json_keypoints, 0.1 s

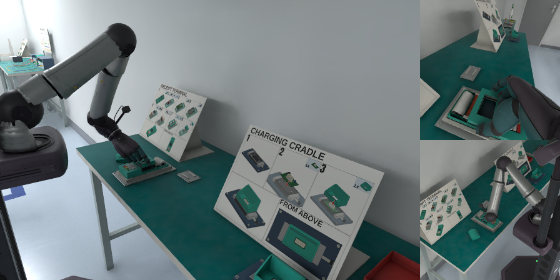R 432 100 62, 52 5 -85, 12 -99 1, 51, tips 15 2 125, 15 90 125, 6 45 62, -10 43 56, -22 42 51. Base. Camera 93 -976 583, 48 80 -37, 86 -51 0
{"arm": {"points": [369.0, 94.1, 164.4, 427.5, 135.8, 61.8, 435.7, 65.2, 62.4], "thumb": [14.6, 1.5, 124.7], "index": [14.7, 90.5, 125.4], "middle": [6.5, 44.6, 62.4], "ring": [-10.1, 43.4, 56.1], "little": [-21.9, 42.0, 51.3]}, "base": [0.0, 0.0, 0.000]}

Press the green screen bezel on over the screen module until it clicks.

{"arm": {"points": [369.1, 94.2, 158.7, 428.4, 128.4, 56.3, 434.9, 72.9, 56.7], "thumb": [15.8, 23.9, 124.6], "index": [16.3, 68.3, 124.9], "middle": [6.5, 44.6, 62.3], "ring": [-10.4, 42.8, 55.9], "little": [-21.4, 41.7, 51.4]}, "base": [-0.1, -0.1, 0.000]}
